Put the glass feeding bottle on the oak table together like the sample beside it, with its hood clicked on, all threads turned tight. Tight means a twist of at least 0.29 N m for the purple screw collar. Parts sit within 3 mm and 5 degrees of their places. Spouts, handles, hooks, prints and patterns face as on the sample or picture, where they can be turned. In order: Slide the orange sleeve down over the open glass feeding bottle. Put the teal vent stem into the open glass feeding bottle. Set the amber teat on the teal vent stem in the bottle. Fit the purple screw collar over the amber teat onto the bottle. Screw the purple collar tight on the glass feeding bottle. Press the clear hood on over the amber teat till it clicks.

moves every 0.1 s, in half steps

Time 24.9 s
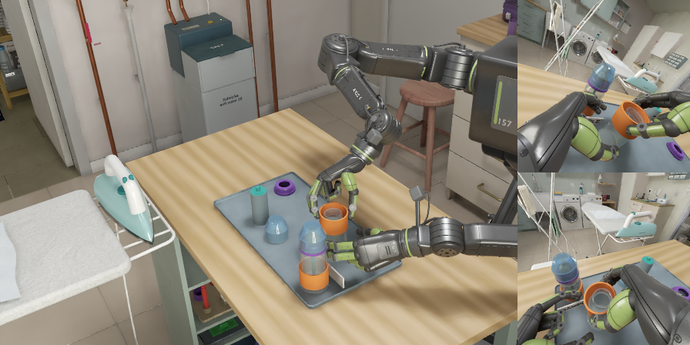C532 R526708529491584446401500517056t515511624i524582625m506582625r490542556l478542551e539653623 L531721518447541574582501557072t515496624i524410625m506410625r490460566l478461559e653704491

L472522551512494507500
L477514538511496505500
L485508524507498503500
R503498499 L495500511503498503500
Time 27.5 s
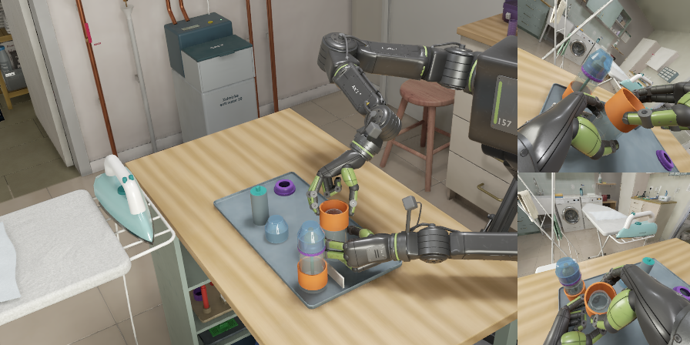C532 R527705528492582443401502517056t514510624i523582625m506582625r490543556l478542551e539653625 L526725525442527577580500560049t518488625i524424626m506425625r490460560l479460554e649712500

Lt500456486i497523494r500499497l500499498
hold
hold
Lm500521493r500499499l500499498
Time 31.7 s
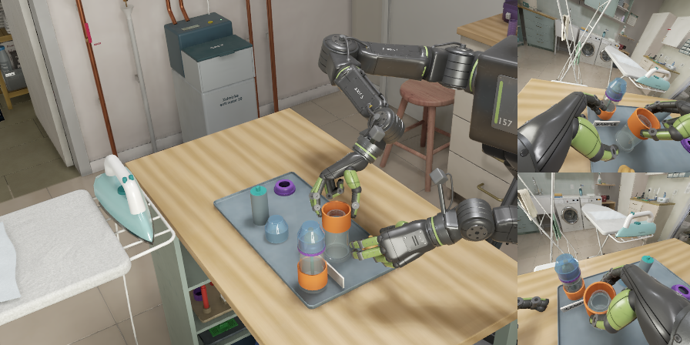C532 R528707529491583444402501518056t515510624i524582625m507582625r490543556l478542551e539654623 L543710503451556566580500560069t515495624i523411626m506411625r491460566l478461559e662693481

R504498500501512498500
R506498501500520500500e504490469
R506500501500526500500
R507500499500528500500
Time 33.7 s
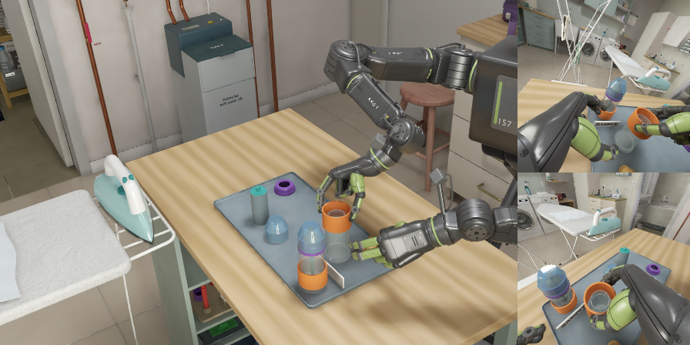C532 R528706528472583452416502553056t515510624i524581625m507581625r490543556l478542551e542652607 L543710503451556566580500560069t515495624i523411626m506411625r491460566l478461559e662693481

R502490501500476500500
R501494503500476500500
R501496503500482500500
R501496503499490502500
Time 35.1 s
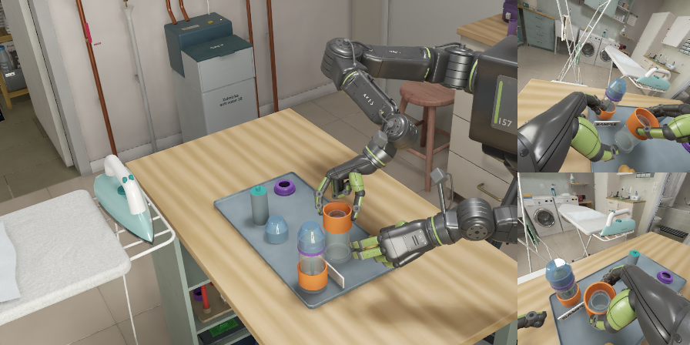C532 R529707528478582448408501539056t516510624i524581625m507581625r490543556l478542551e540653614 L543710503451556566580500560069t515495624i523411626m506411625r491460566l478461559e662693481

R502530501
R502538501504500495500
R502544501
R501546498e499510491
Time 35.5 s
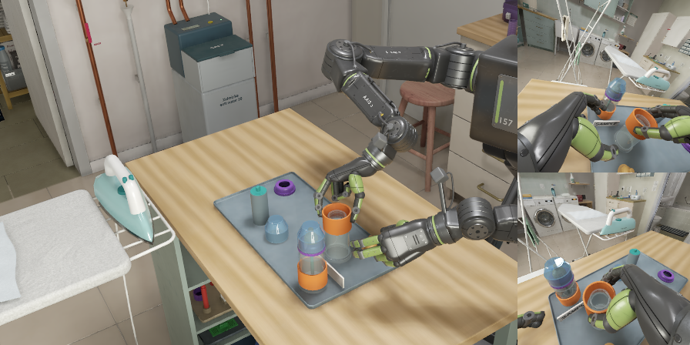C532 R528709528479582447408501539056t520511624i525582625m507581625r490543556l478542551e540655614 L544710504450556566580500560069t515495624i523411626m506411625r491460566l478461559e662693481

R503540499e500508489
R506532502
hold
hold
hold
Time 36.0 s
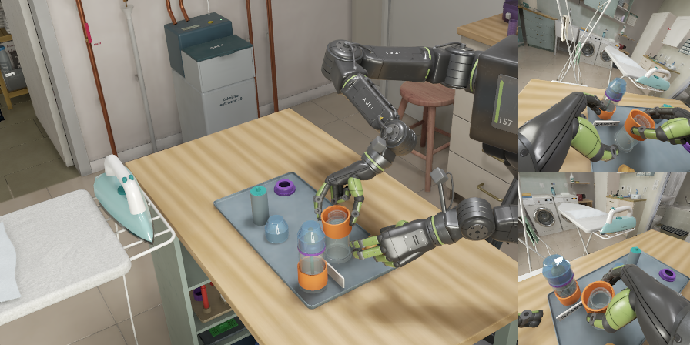C532 R528711528479582447408501539056t522510624i524582625m507580624r490543556l478542551e540654613 L544710504450556566580500560069t515495624i523411626m506411625r491460566l478461559e662693481

R507528503504500500500
R509528504505500504500
R511530505504500506500
R512532507504500506500
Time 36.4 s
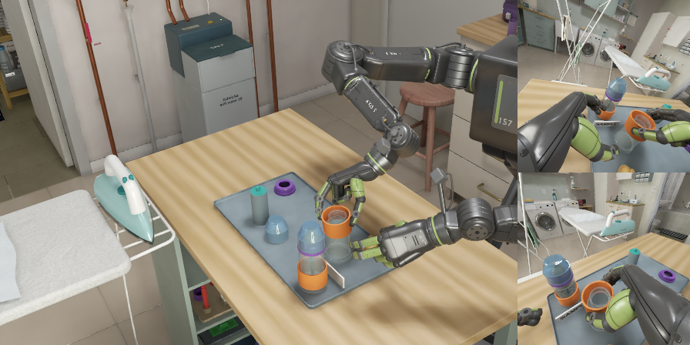C532 R529711528474581447408497540056t524511624i524583626m507580624r490543556l478542551e540655612 L543710503451556566580500560069t515495624i523411626m506411625r491460566l478461559e662693481

R512534507505500504500
R511536505504500502500
R507532503
R507534503505498498500
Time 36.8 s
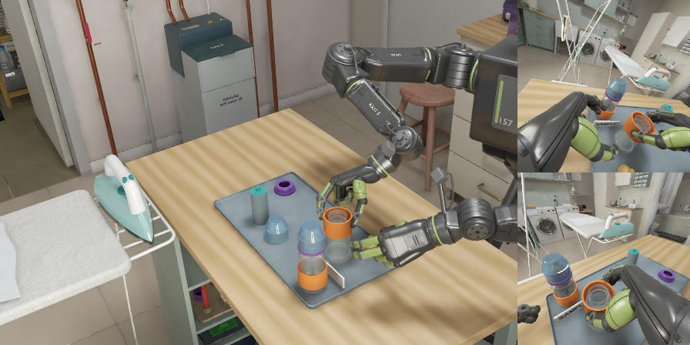C532 R529712529471580447409493540056t524511624i524583626m507580625r490543556l478542551e540656611 L544710503450556566580500560069t515495624i523411626m506411625r491460566l478461559e662693481

hold
hold
hold
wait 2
R506532502
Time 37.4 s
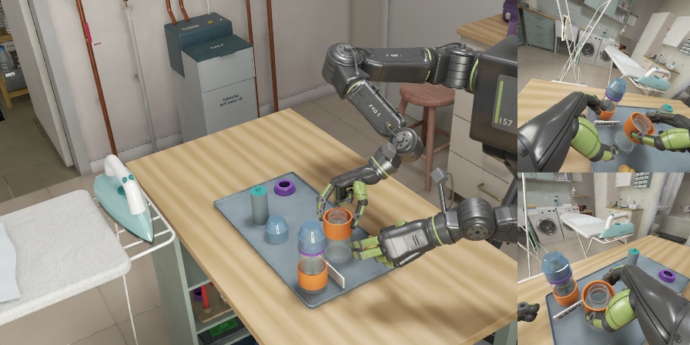C532 R529713529471580447408493540056t524511624i524583626m507581625r490543556l478542551e540656611 L543710503450556566580500560069t515495624i523411626m506411625r491460566l478461559e662693481

R506540502e498524495
R506546502e495536496
R506548502e495538496
R506548502
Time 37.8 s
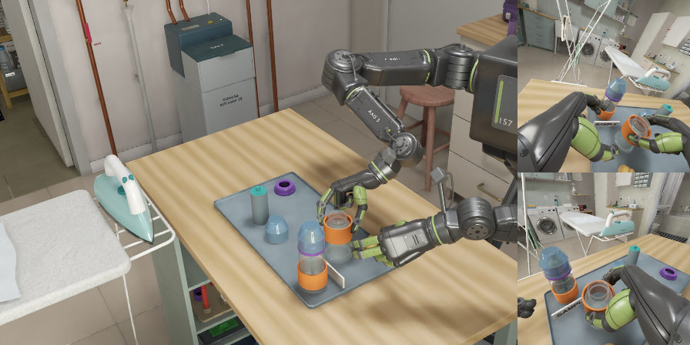C532 R529717529471580447408493540056t524511624i524583626m507581625r490543556l478542551e539660611 L543710503450556566580500560069t515495624i523411626m506411625r491460566l478461559e662693481

R506550502
R506548502
R506546502
hold
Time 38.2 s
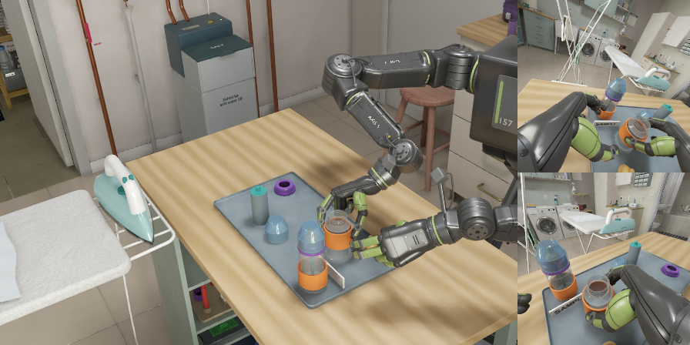C532 R529720529471580447408493540056t524511624i524583625m507581625r490543556l478542551e539663610 L544710503450556566580500560069t515495624i523411626m506411625r491460566l478461559e662693481

hold
hold
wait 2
R506536502
R504542502e500526496
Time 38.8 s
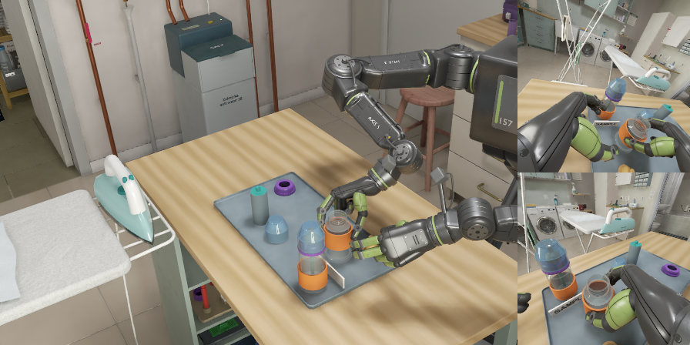C532 R529721529471580447408493540056t524511624i524583625m507581625r490543556l478542551e539663610 L544710503450556566580500560069t515495624i523411626m506411625r491460566l478461559e662693481

R504548502e497536497
R505550504e497540497
R503550503e500534496
R503556503e502540496
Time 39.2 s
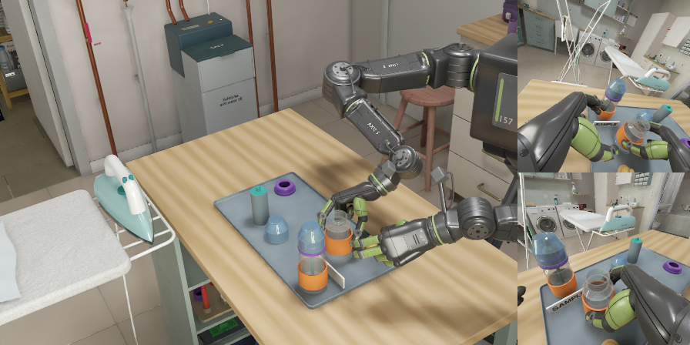C532 R529725529471580447408493539056t525511624i524583625m507580625r490543556l478542551e539668610 L544710503450556566580500560069t515495624i523411626m506411625r491460566l478461559e662693481

R505550504e502538494
R505548504e502532494
R503548503e502526494
R505548504
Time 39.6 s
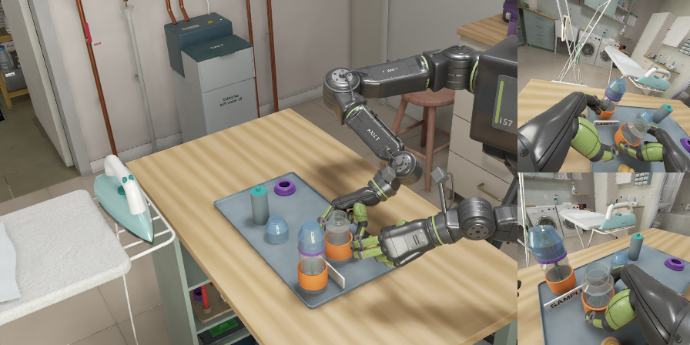C532 R529728529471579447408493540056t525511624i525583625m507580625r490543556l478542551e539673611 L544710504450556566580500560069t515495624i523411626m506411625r491460566l478461559e662693481

R503548503
hold
R503540503506500492500
R502530501507500490500
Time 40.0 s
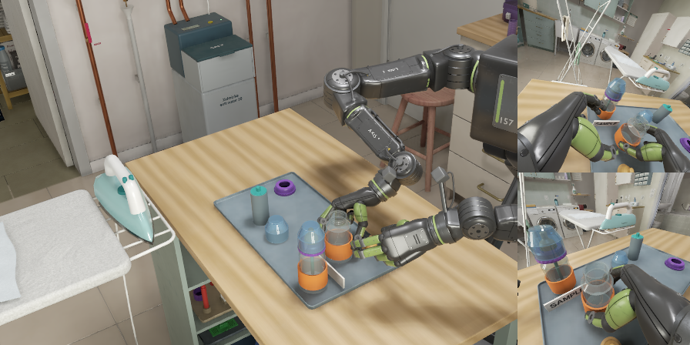C532 R529728529471579446408493540055t526511624i525583625m507580625r490543556l478542551e539673611 L544710504450556566580500560069t515495624i523411626m506411625r491460566l478461559e662693481

R500520500505500489500
R500512500503500488500
R500508500
R500504500
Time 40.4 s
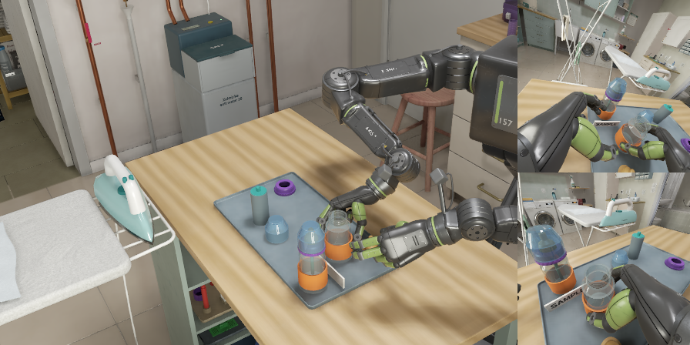C532 R529727528474581447408497540056t522511624i524582625m506581625r490543556l478542551e539672612 L543710503451556566580500560069t515495624i523411626m506411625r491460566l478461559e662693481

Rt499545486
R500506500
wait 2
R502506501
hold
Rt501545487m499478494
hold
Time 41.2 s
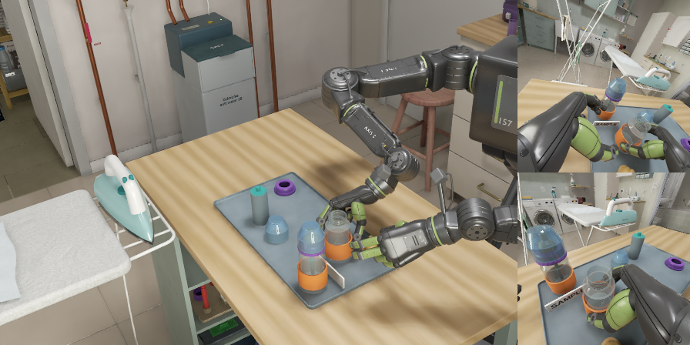C532 R529727528475581448408497540056t521511624i524582625m506581625r490543556l478542551e539672612 L543710503451556566580500560069t515495624i523411626m506411625r491460566l478461559e662693481

Rt501535492i498481497m500483496
R502504501t500512499i500493500m501494499
R502500501t500499500i500501500m501501500
R502498501t500497500i500503500m500503500
R502494501499500497500t500496499i500505500m500505500
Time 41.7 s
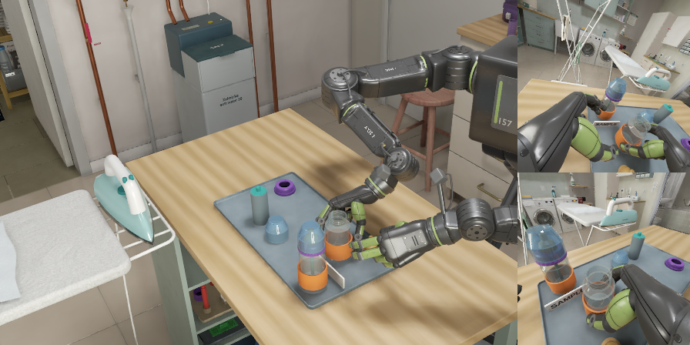C532 R529727528475582448408498540061t521508624i524584625m506583625r490543556l478542551e539672612 L543710503451556566580500560069t515495624i523411626m506411625r491460566l478461559e662693481

R502482501t497488499i500514500m500514500r500498504l500498504
R502464501t495491500i500510500m500511500r500499504l500499503
R502434501t495496500i500503499m500505500r500498507l501498506e499466508
R501410503i500497500m500499500l501499503e501450509
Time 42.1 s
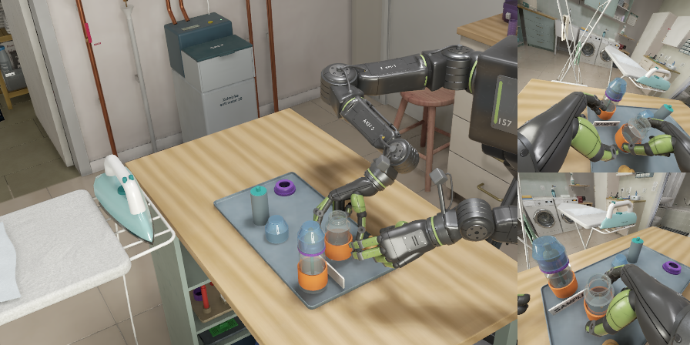C532 R529719528476582447408499539081t517498624i524595625m506594625r490541560l478540554e538668613 L543710503451556566580500560069t515495624i523411626m506411625r491460566l478461559e662693481

R493400506505498498500t499503500r500500504l500500502
R481406514512498497500t499502500r500500502l500500502
R455430533520496493500r500500502
R430456553525494491500r500500502
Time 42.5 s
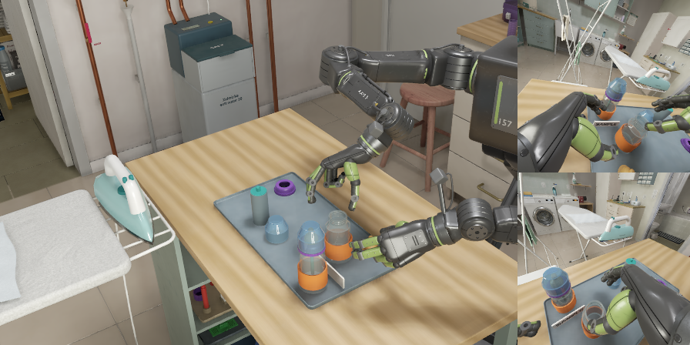C532 R524700532480587454407498537076t515501624i524592626m506593625r490541564l478539558e538658618 L543710503451556566580500560069t515495624i523411626m506411625r491460566l478461559e662693481

R418476560526494489500r500500502l501500502e499480552
R414488563529494488500
R417496562528494490500
R419504561528492490500
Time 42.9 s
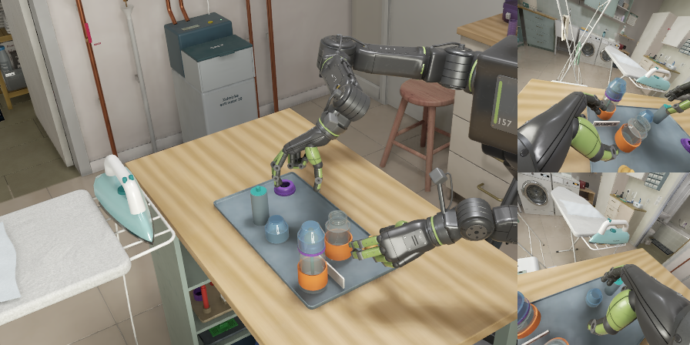C532 R505698546490596472405499532076t515501624i524592626m506593625r490541566l479539559e538656628 L543710503451556566580500560069t515495624i523411626m506411625r491460566l478461559e662693481

R419508563528492490500
R419512561528494490500e500498504
R432518551525494491500
R446518540522494494500
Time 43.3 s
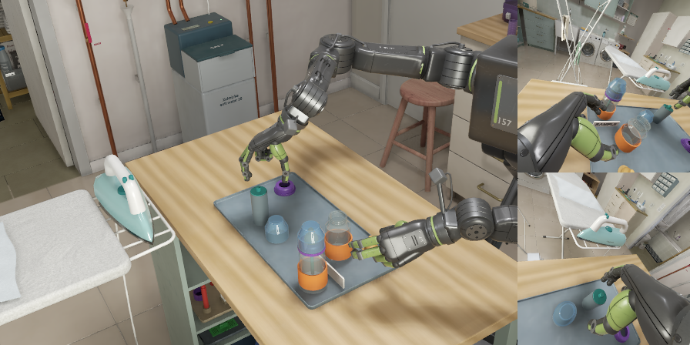C532 R488701560499600492404501527076t515501624i524592626m506593625r490541566l479539559e538656630 L543710503451556566580500560069t515495624i523411626m506411625r491460566l478461559e662693481

R467520525514496497500
R486514512509498499500
R498508506
hold
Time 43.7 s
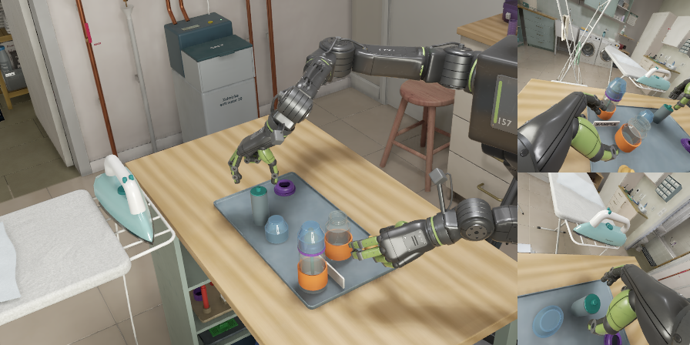C532 R483705564501600500403501525076t515501624i524592626m506593625r490541566l479539559e538657629 L543710503451556566580500560069t515495624i523411626m506411625r491460566l478461559e663693481

hold
hold
hold
R506510501497500501500t500514500i500489500m500488500
R511520500
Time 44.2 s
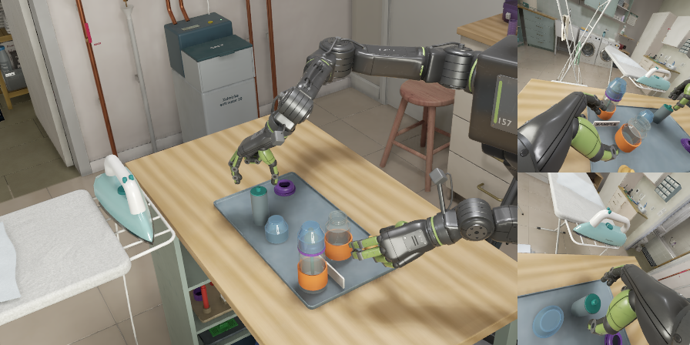C532 R483706564501600499403501525071t515504624i524590626m506590625r490541566l479539559e538658629 L543710503451556566580500560069t515495624i523411626m506411625r491460566l478461559e663693481

R508520501499500502500t500513500i500490500m500488500
R504514500t500510500i500489500m500488500
R504508500t500509500i500488500m500488500
Rt500509500i500487499m500488500
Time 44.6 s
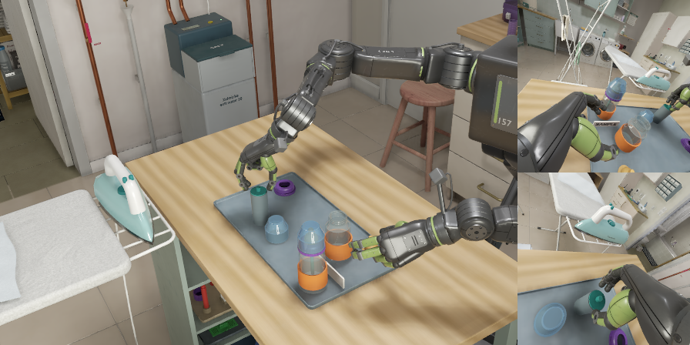C532 R484710564500600499403500525039t515520624i524574626m506573625r490541566l479539559e538660630 L543710503451556566580500560069t515495624i523411626m506411625r491460566l478461559e662693481

Rt500509500i500493499m500495500
R502496501t500507500i500494500m500495500
Rt500502500i500496500m500496500
Ri500499500m500499500
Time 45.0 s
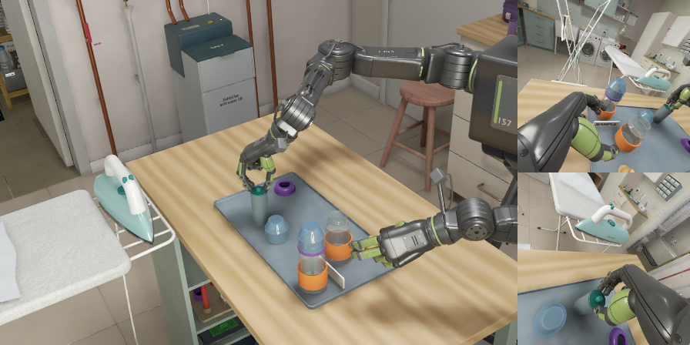C532 R484710564500600499403500525022t515528624i524565625m506565625r490541566l479539559e538660630 L543710503451556566580500560069t515495624i523411626m506411625r491460566l478461559e663693481

Rt500507498i499497499m500496498r500500499l500500499
Rt500502500i500499500m500499500r500499500l500499500
Rt500505499i500497499m500497499r500500499l500500499
R503498499500498500500t500501501i500497501m500497501r500499500l500500501
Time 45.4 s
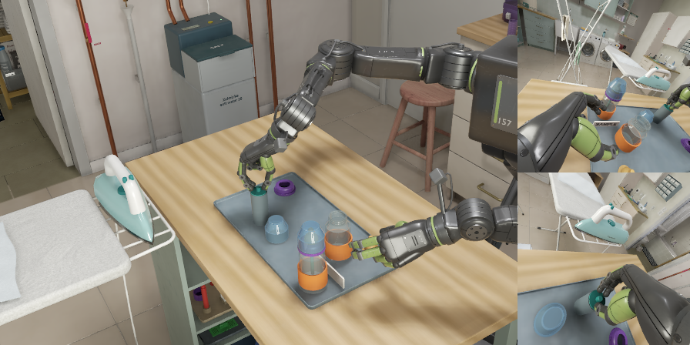C532 R484710564500600499403500525016t515532623i524563625m506563625r490540566l479539559e538660630 L543710503451556566580500560069t515495624i523411626m506411625r491460566l478461559e663693481

Rt500502501m500496501
Rt500502501i500497501m500496501
Rt500504500i500494500m500495500
Rt500505500i500494500m500494500r500501500
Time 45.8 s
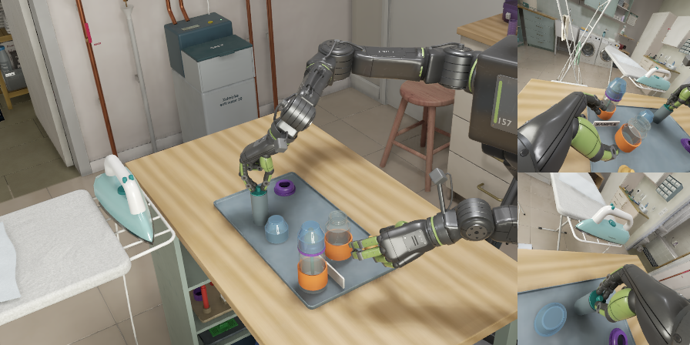C532 R484710564500600499403500524008t515535624i524558626m506557626r490540566l478539560e538660630 L543710503451556566580500560069t515495624i523411626m506411625r491460566l478461559e663693481

Rt500505500i500494500m500494500
R503496499t500499500i500493500m500494500
R503490499t500504498i499497498m500498498l500500499
R503474499t501510496i499496497m500497497r500500498l501500498
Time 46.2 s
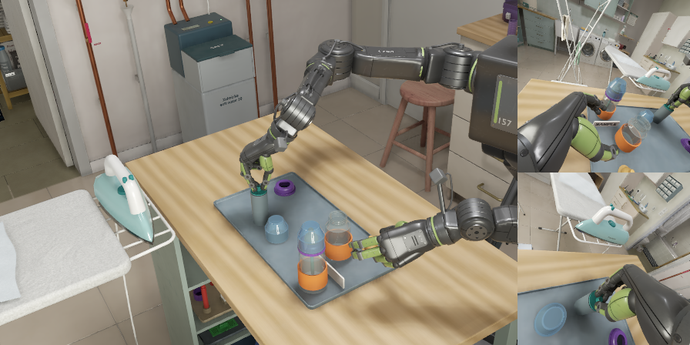C532 R484709564500600499403500524004t515534625i524553626m506553625r490540566l478539560e538660630 L543710503451556566580500560069t515495624i523411626m506411625r491460566l478461559e663693481

R502452501t502518494i498496497m500496497r500500497l501500497
R504426500t502516495i499494498e505470493
R507408499t501513496r500500497l501500497e507462490
R516404487i498492497m499494497r500500497e509458480
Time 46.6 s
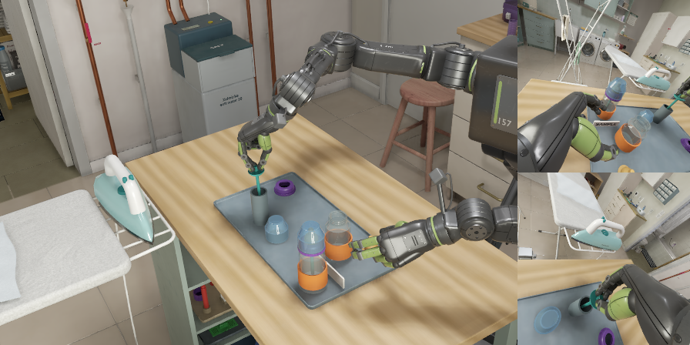C532 R484692563500600498403500524002t516538624i525555626m507554625r490540562l479539556e539654629 L543710503451556566580500560069t515495624i523411626m506411625r491460566l478461559e662693481

R531414474l500500498
R554436456r500500497l500500498
R570456443
R579468438r500501497l500501498
